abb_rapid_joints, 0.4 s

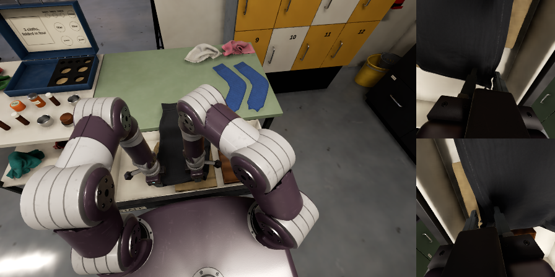R joints -36 40 35 101 -2 3 -52, 321 -4 63, 0 0 -100, 100 0 0, 37. L joints -5 21 64 94 -21 0 -64, 322 167 64, 1 0 -100, -100 -1 -1, 38. Torso joints 678. Base. Head -8 58. Camera 12 -9 867, 52 -8 -85, -14 -99 0
T_ROB_R: MoveAbsJ [-35.5,40.5,35.3,100.7,-2.1,3.4,-52.5], vmax, fine, tool0;
T_ROB_R: g_MoveTo 37.4;
T_ROB_L: MoveAbsJ [-5.0,20.7,63.8,94.3,-20.5,0.3,-64.0], vmax, fine, tool0;
T_ROB_L: g_MoveTo 37.5;
Set_torso [678.1];
Set_base [0.0,0.0,0.0];
Set_head [-8.1,58.0];

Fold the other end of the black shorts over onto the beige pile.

T_ROB_R: MoveAbsJ [-33.7,32.6,32.9,105.8,-0.7,8.4,-55.7], vmax, fine, tool0;
T_ROB_R: g_MoveTo 42.5;
T_ROB_L: MoveAbsJ [-3.9,26.1,38.4,114.7,-19.7,0.3,-65.8], vmax, fine, tool0;
T_ROB_L: g_MoveTo 42.5;
Set_base [0.0,0.1,0.0];
